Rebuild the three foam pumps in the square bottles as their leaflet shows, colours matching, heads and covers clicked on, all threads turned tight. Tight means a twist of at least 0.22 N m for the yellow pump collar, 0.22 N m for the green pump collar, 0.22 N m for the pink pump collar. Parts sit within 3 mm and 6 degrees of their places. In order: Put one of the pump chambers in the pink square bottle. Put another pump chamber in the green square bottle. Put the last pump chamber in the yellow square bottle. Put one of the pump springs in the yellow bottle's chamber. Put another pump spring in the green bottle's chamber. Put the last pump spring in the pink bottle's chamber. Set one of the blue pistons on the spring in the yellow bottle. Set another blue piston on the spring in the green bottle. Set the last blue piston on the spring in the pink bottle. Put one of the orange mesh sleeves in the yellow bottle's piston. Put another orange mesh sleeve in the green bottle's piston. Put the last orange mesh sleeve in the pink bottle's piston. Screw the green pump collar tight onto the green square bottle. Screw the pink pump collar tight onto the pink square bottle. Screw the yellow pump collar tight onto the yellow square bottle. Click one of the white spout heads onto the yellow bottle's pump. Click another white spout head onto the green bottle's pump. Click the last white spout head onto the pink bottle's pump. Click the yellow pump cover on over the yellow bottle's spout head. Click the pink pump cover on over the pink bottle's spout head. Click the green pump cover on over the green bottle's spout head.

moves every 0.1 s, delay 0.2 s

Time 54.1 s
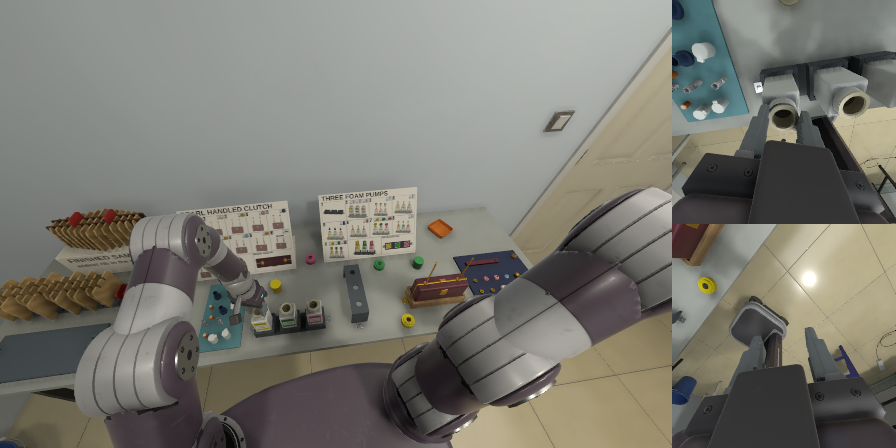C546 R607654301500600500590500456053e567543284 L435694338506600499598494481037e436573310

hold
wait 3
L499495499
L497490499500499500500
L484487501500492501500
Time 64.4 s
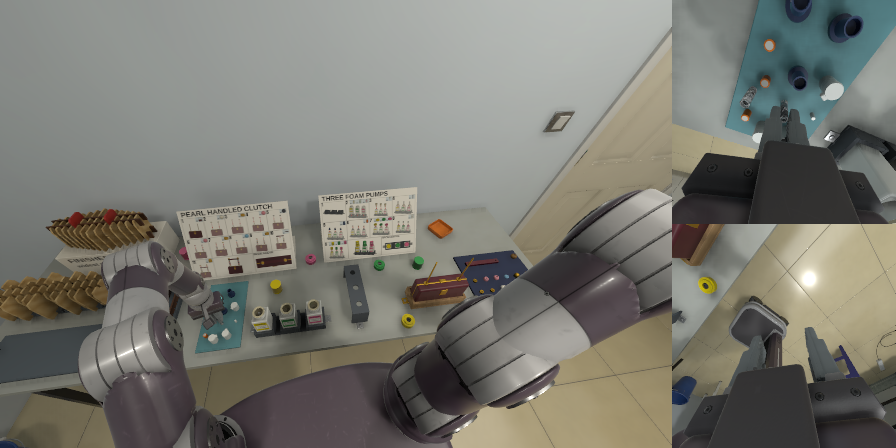C546 R607655301500600500590500456053e568543284 L395714340500600500593500537011e409595312

hold
L499484499
L501467499
L508456499
L517452499
L528456499
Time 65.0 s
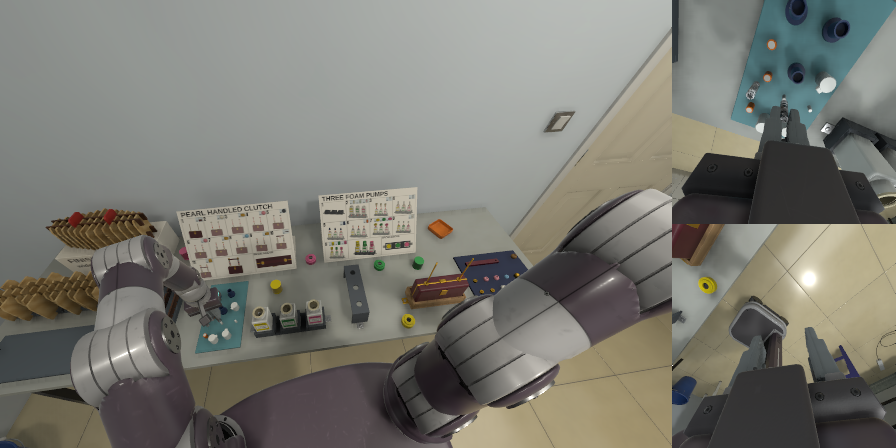C546 R607655301500600500590500456053e568543284 L396703340500600500593500537011e412585310

L538463499
L546470499
L549475498
L551480498
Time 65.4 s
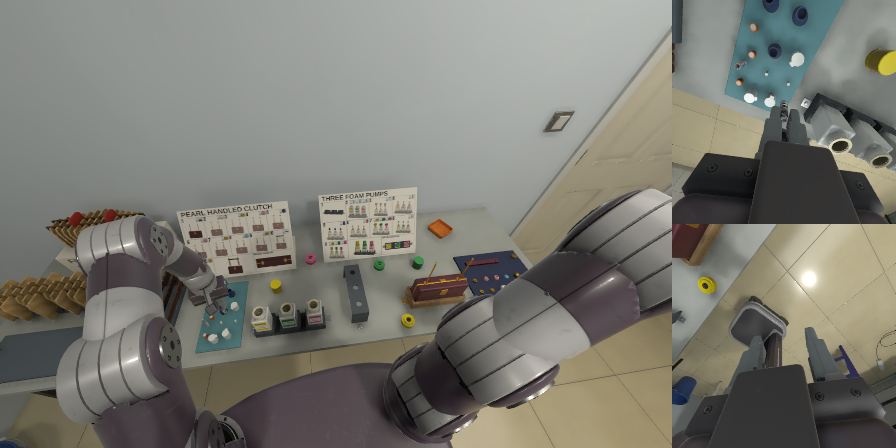C546 R607655301500600500590500456053e567543284 L408688340499600501593500537011e419573307

L553484498
L554488498
L554491498
L555495499
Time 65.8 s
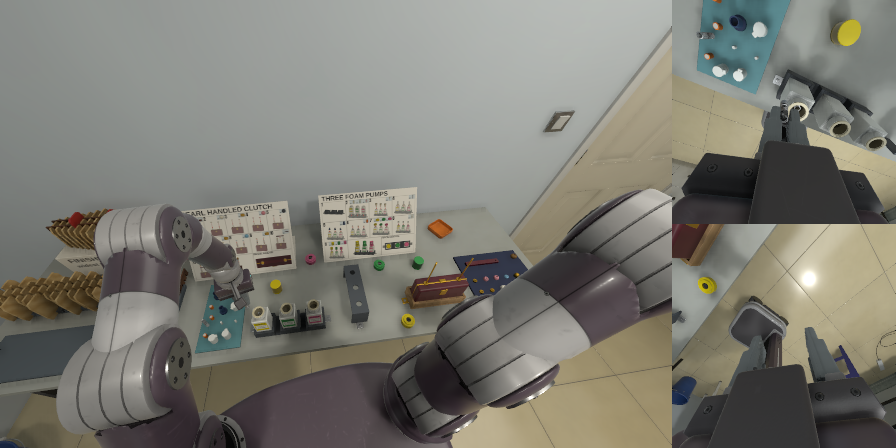C546 R607655301500600500590500456053e567543284 L432680340499600500593500537011e437563305

L553498499
L542504498
L529507498500500499500
L515506499
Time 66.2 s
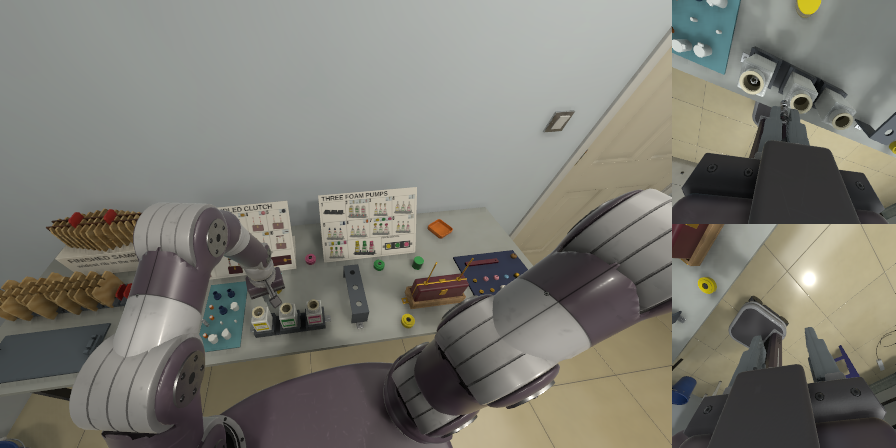C546 R607655301500600500590500456053e567543284 L452679340499600500593500537011e448562304

hold
hold
hold
L500503501
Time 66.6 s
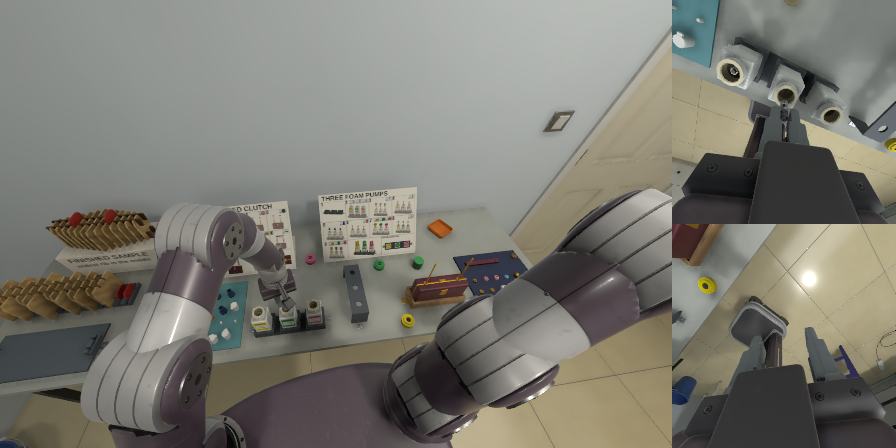C546 R607655301500600500590500456053e567543284 L458681340500600500593500537011e453564305

L500508504
L499512503
L499515501
L499517499
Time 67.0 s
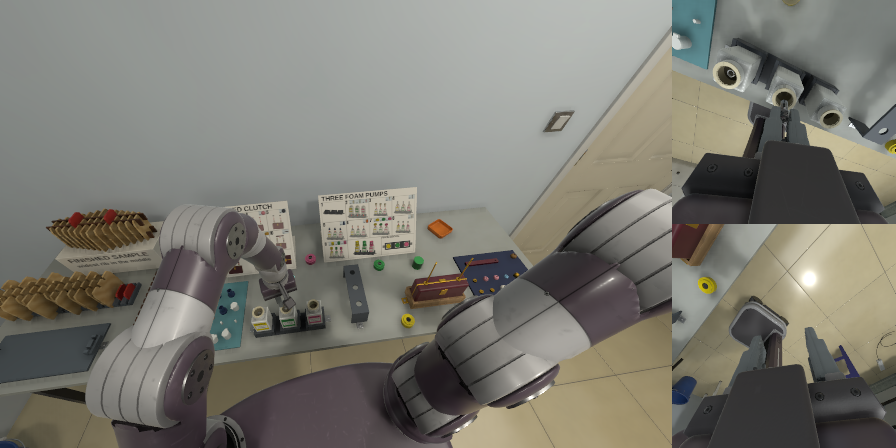C546 R607655302500600500590500456053e567543284 L458684341500600500593500537011e453565307

L499517498
L499515499
L500513499
L500508499
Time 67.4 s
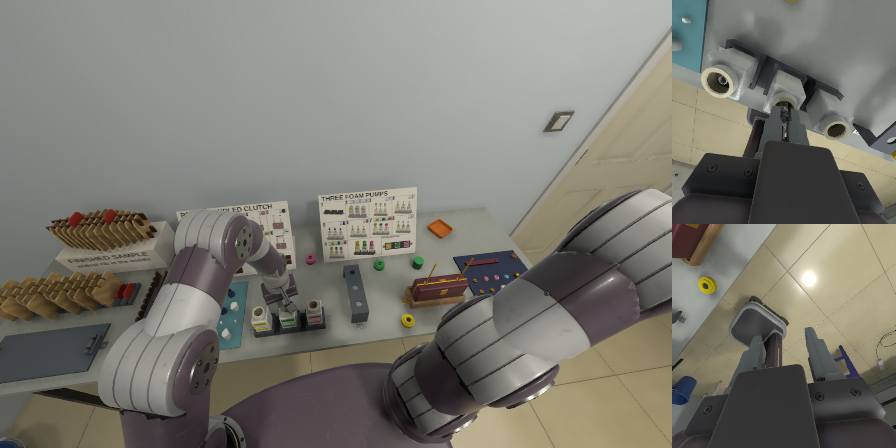C546 R607655301500600500590500456053e567543284 L458692341500600500593500537011e453572311

hold
hold
L499499499
L499499499500500500511
hold
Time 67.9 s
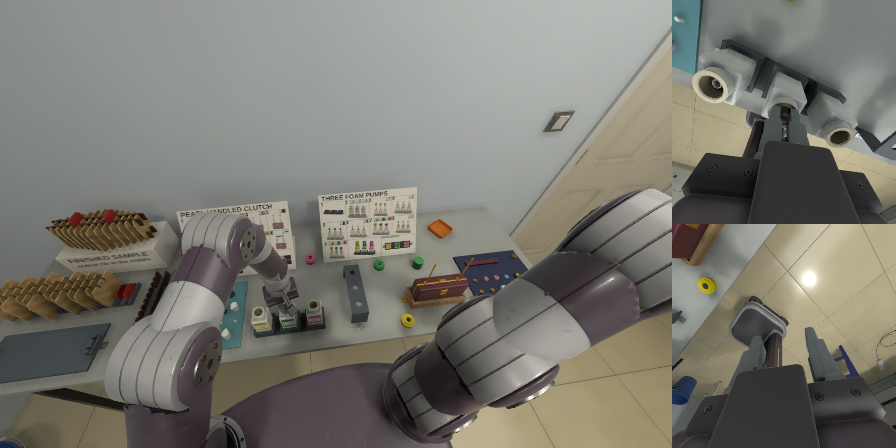C546 R607655301500600500590500456053e567543284 L458694341500600500593500537011e453574312

hold
hold
hold
hold
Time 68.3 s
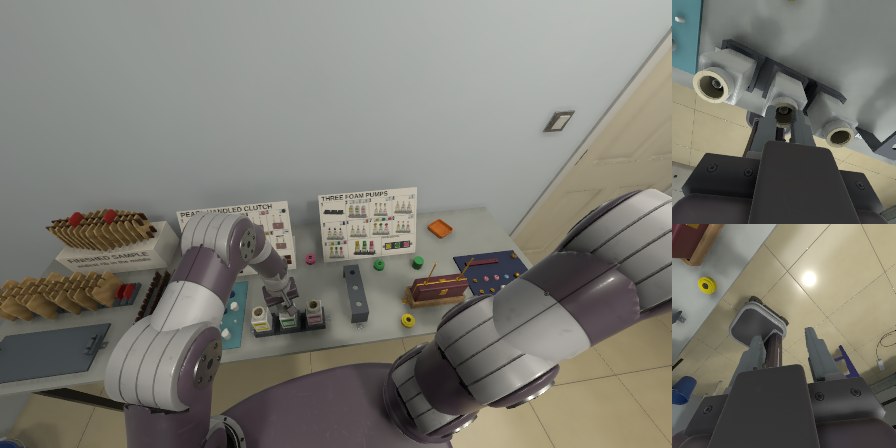C546 R607655301500600500590500456053e567543284 L458694341500600500593500537022e453574312

L499495499
L497491499
L485484499
L470481498
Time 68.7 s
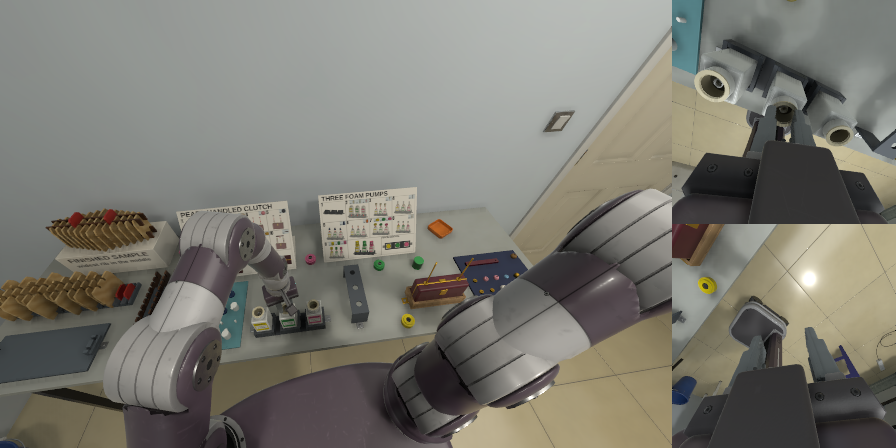C546 R607655301500600500590500456053e567543284 L457692341500600500593500537022e453572311

L457487498500499500500
L450497497
L447504497500499500500
L447507497
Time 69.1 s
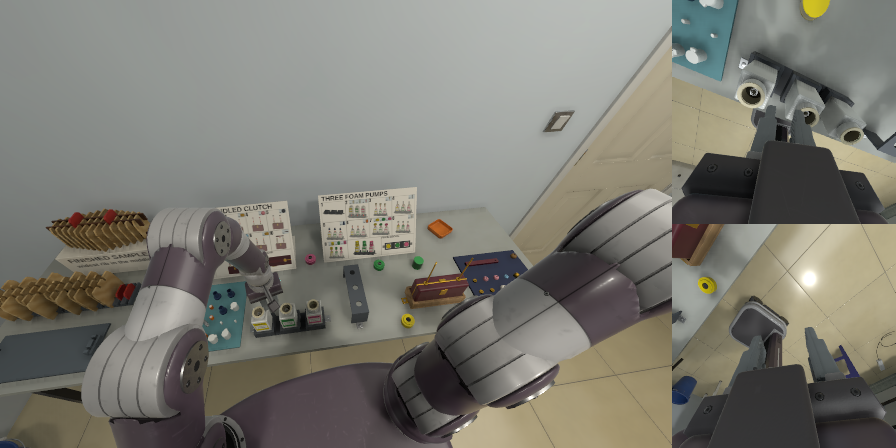C546 R607655301500600500590500456053e567543284 L442687341501600500593499538022e442568309

L447510497500499501500
L448512497500498501500
L448514497
L448514498
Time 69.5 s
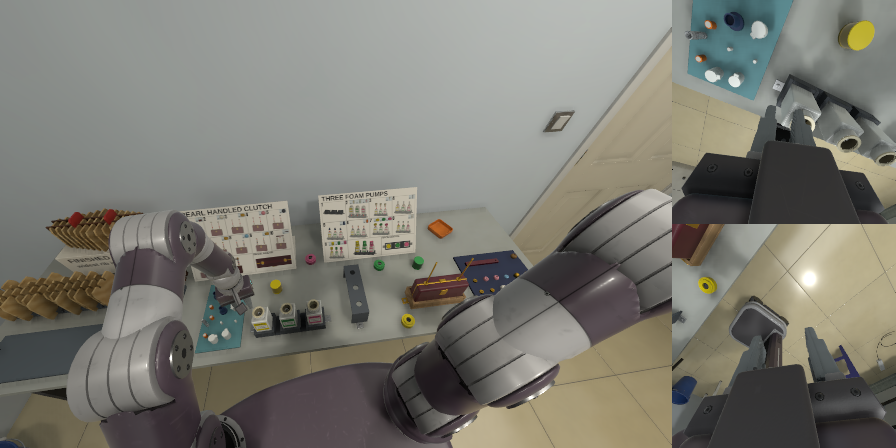C546 R607655301500600500590500456053e567543284 L420692340501600500592499539022e427572309

L448515498500499501500
L449517497
L451520497501499501500
L453522497501499501500
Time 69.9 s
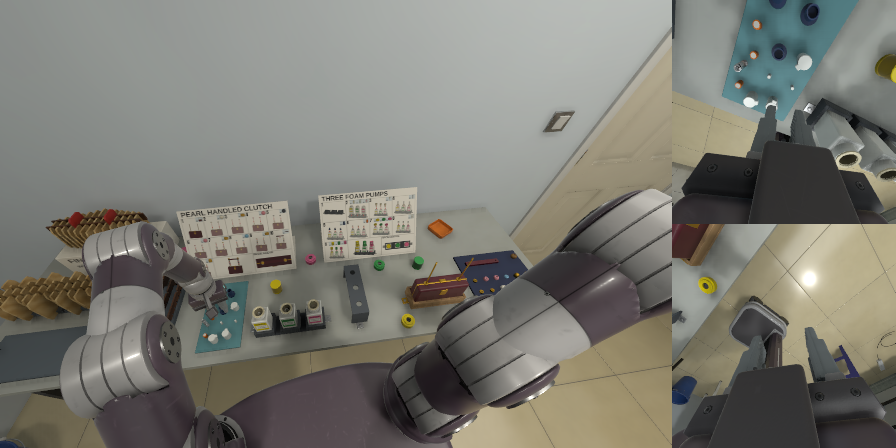C546 R607655301500600500590500456053e568543284 L401697339501600500592499540022e417578309

L464521498
L476517498
L488510499
hold
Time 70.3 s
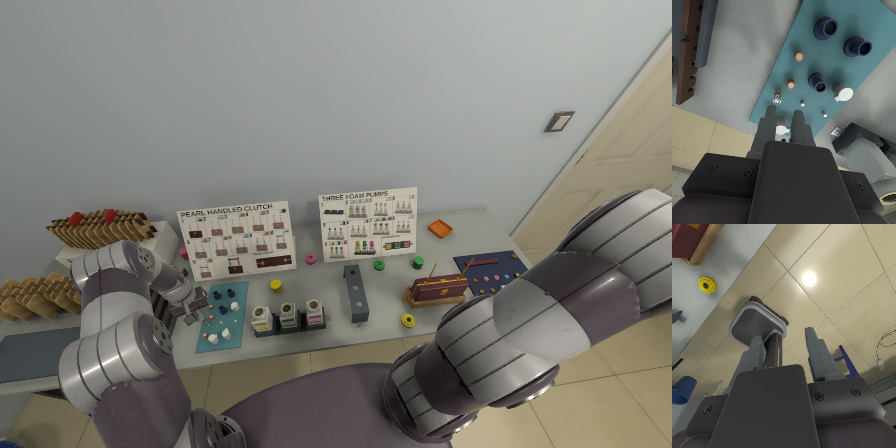C546 R607654301500600500590500456053e568543284 L384706339501600500591499541022e405589308

hold
hold
hold
hold
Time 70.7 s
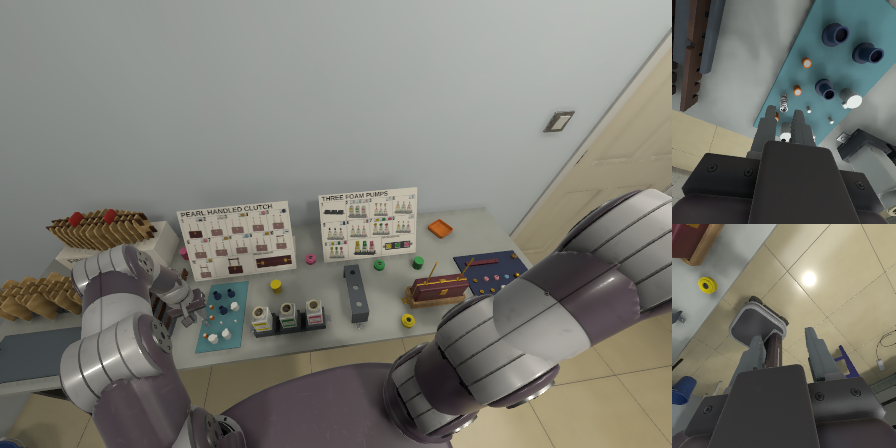C546 R607655301500600500590500456053e568543284 L382708339500600500591500541022e403592308

L500507499
L500514499
L500516498
L500513499
L500508499
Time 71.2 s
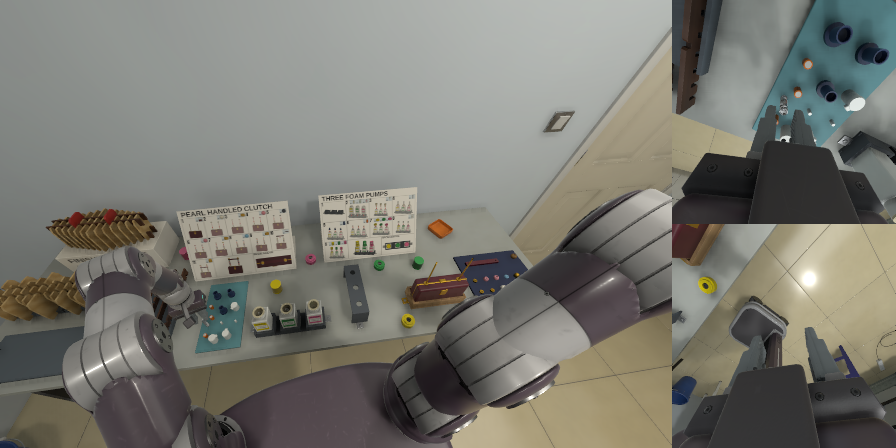C546 R607655301500600500590500456053e568543284 L382711339500600500591500541022e403594308

hold
hold
hold
hold
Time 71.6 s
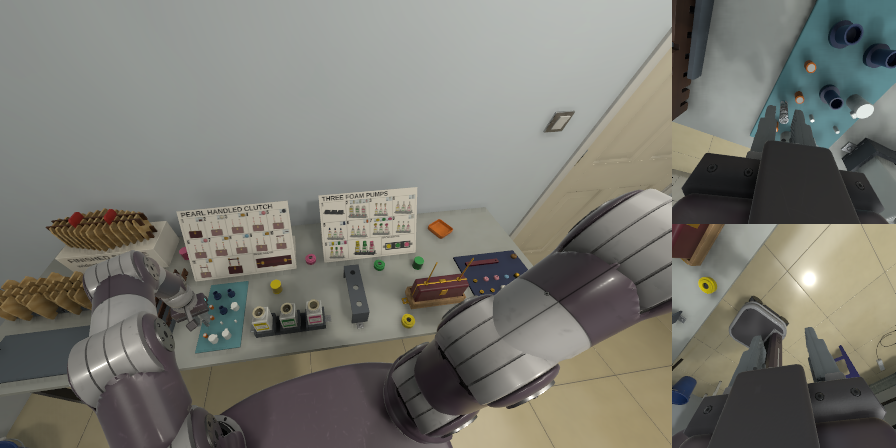C546 R607655301500600500590500456053e568543284 L382715339500600500591500541022e402598309

L500499499500500500487
hold
hold
hold
hold
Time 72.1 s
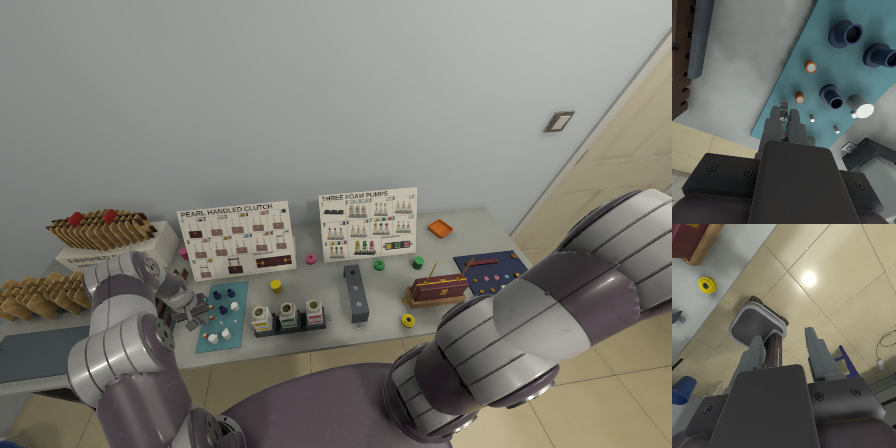C546 R607655301500600500590500456053e568543284 L382715339500600500591500541011e402598309

hold
L500488499
L502475499
L511463500
L522457500
L533459500
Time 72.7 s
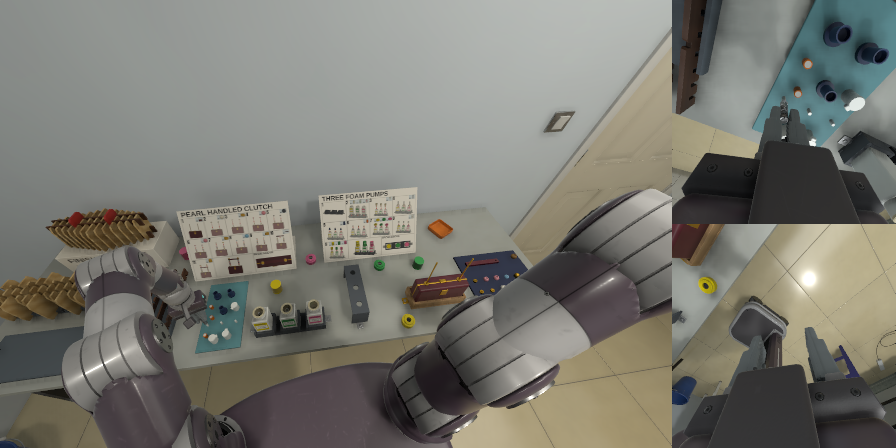C546 R607655301500600500590500456053e568543284 L384706339500600501591500541011e405589307

L542466501
L548473501
L549476502
L551478502
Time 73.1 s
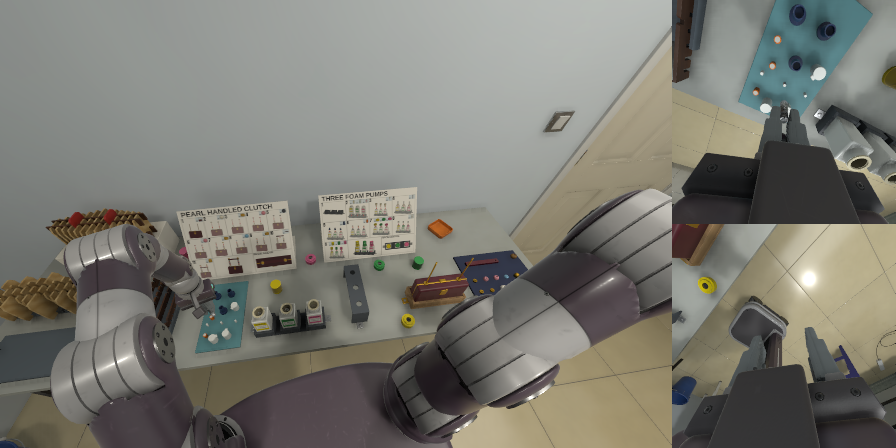C546 R607655302500600500590500456053e567543284 L397692339499600501591500541011e413577306

L552481501
L553483501
L553485501
L553487501
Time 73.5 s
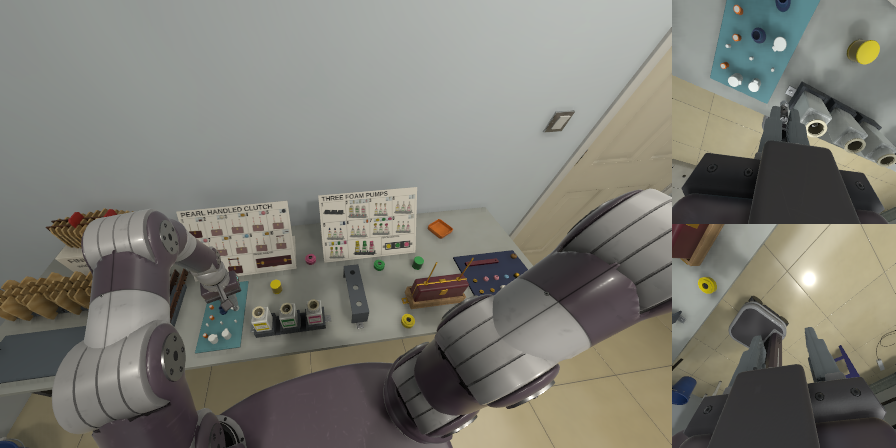C546 R607655301500600500590500456053e567543284 L419684340499600501591500541011e427568305

L553488501
L554489502
L555492502
L555494502
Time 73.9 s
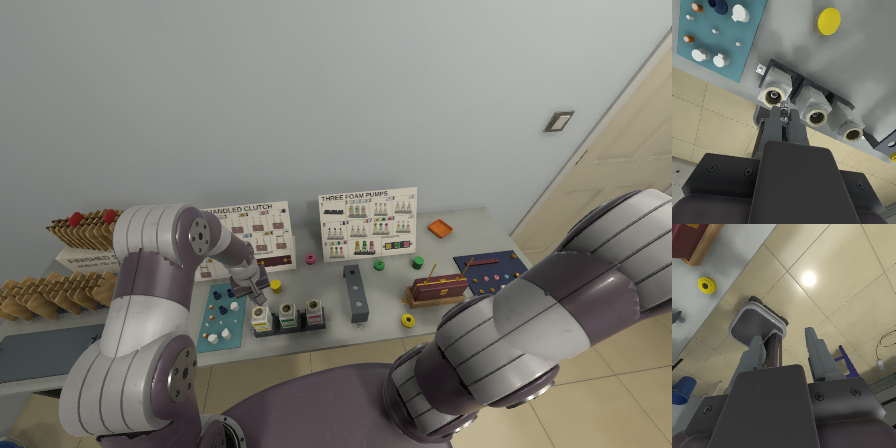C546 R607655301500600500590500456053e567543284 L444678341499600501591500541011e445562304

L554496502
L554500502500500500500
L552505502
L540511501500500499500
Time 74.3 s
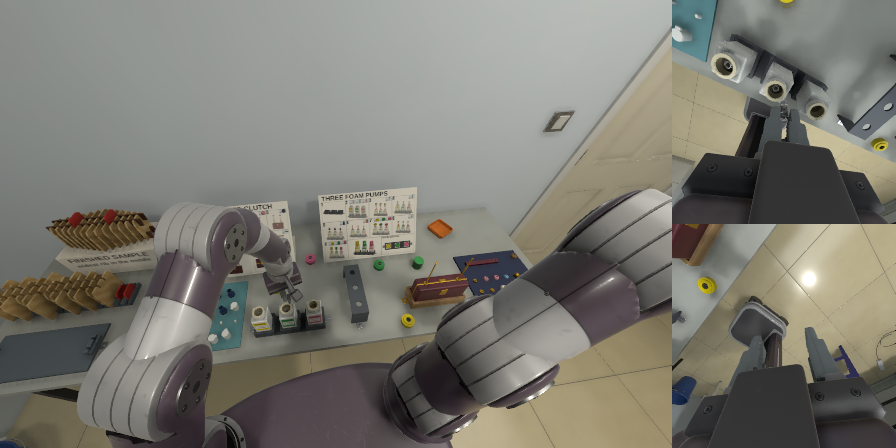C546 R607655301500600500590500456053e567543284 L468676342499600500591501541011e458562303

L524515500
L511511500
hold
L500500499
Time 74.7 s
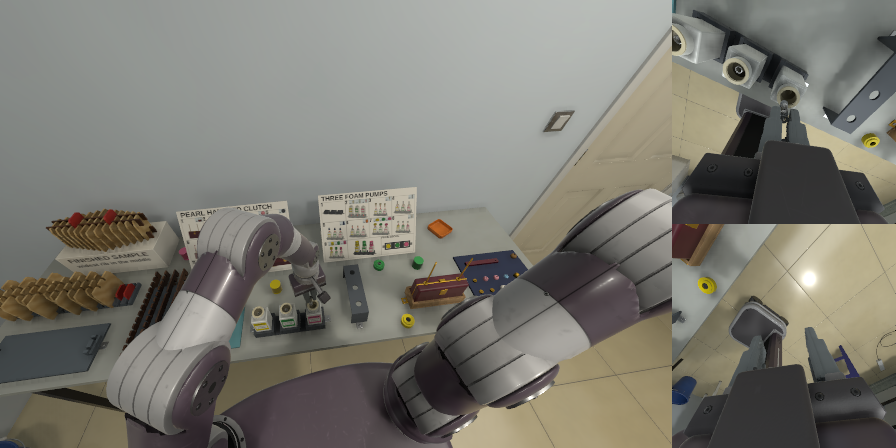C546 R607655301500600500590500456053e567543284 L479681343499600500591501542011e465566305

hold
hold
hold
L500503502
L500507504
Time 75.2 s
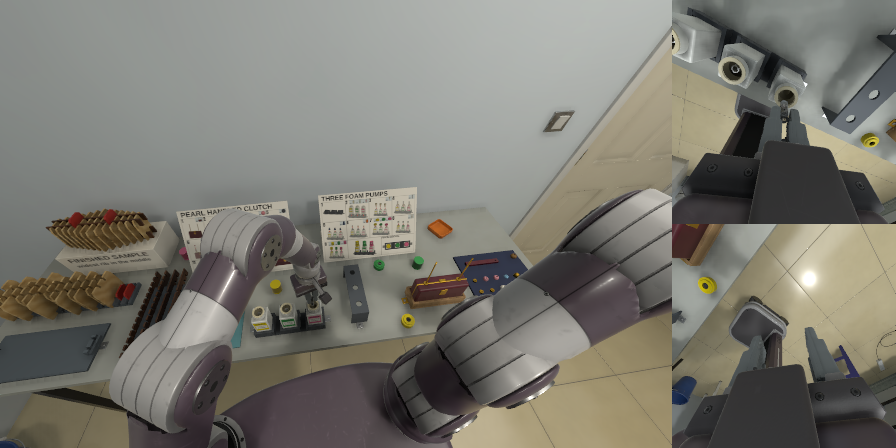C546 R607655301500600500590500456053e567543284 L480682343500600500591500541011e466567305

L500512503
L500515500
L500516499
L499516499
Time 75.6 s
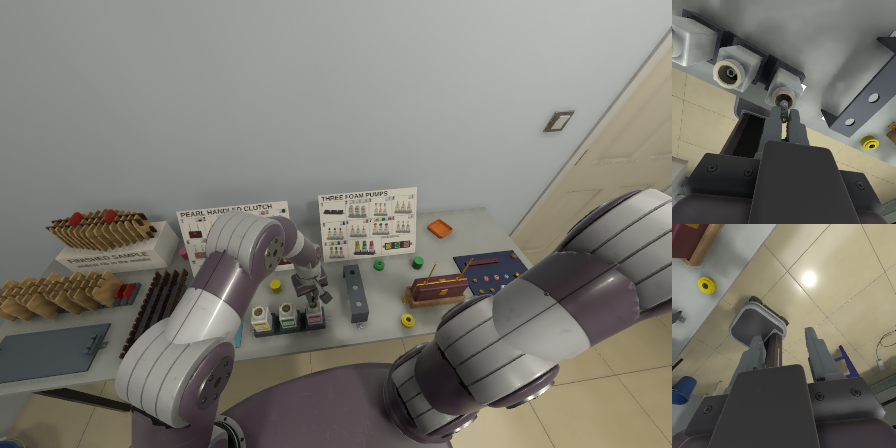C546 R607655301500600500590500456053e567543284 L480686344500600500591500541011e466571308

L499516499
L499514499
L499508499
hold
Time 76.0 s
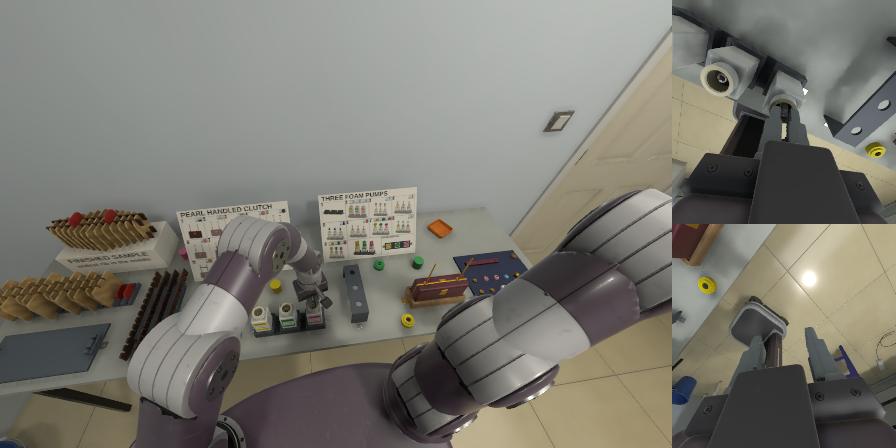C546 R607655301500600500590500456053e567543284 L480692344500600500591500541011e467575310

hold
hold
L500500499500500500511
hold
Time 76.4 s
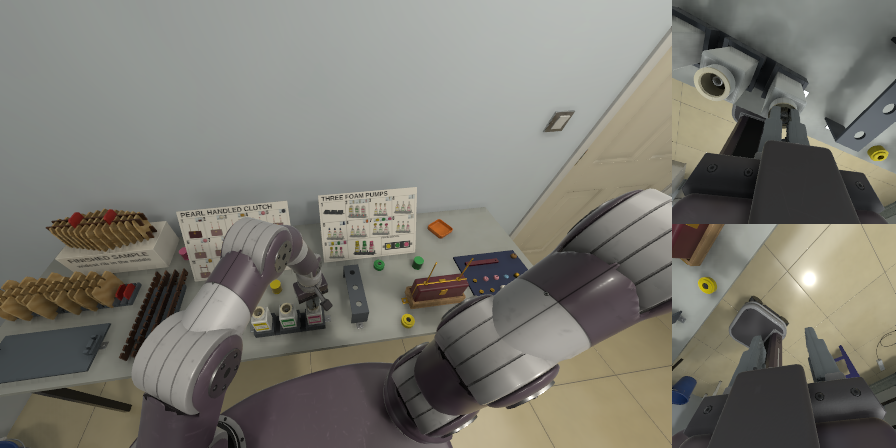C546 R607655301500600500590500456053e567543284 L480694344500600500591500541011e467577311

L499499499
hold
hold
hold
L500495499500500500506
